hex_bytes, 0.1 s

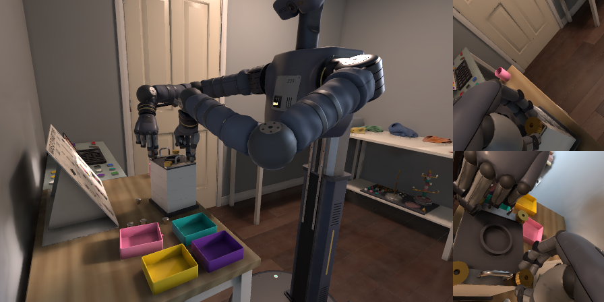R -253 245 849, 0 100 1, 26 1 -97, 19, tips 15 30 124, 24 63 125, 7 63 125, -10 41 58, -21 40 52. L -111 245 814, 0 100 -1, 27 -1 -96, 18, tips 14 -31 124, 23 -65 125, 6 -63 124, -10 -41 58, -21 -40 53. Base. Camera 437, 1 26 97, 100 -3 0

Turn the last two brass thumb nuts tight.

8098078028057F79E3F548008008007FC7F08007F57F27FF7F48087FA7FB80E7F480D7FC7F58157F49F3F88800800800800800800800800800800800800800800800800800800
